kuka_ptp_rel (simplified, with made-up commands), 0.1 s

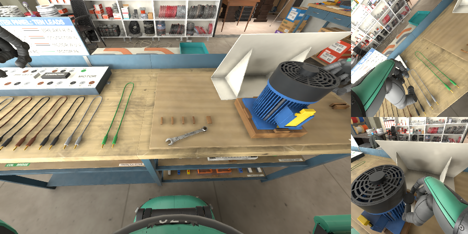R joints 101 95 -87 79 137 -75 -15, 443 -486 176, -10 64 -76, 99 14 -1, 14, tips 16 26 107, 17 66 108, 6 45 63, -10 43 56, -22 42 51. L joints 145 95 -97 128 97 -90 25, 380 325 274, -1 0 -100, -98 18 1, 13, tips 17 -27 106, 18 -67 108, 6 -43 74, -10 -40 66, -22 -39 59. Torso joints 226. Base. Head -2 43. Camera 144 -3 410, 63 -2 -78, -3 -100 0

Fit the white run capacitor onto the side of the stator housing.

R: PTP_REL {A1 -0.13, A2 0.14, A3 -0.11, A4 0.29, A5 0.09, A6 0.27, A7 -0.07}
R: GRIP(0.0)
L: GRIP(12.7)
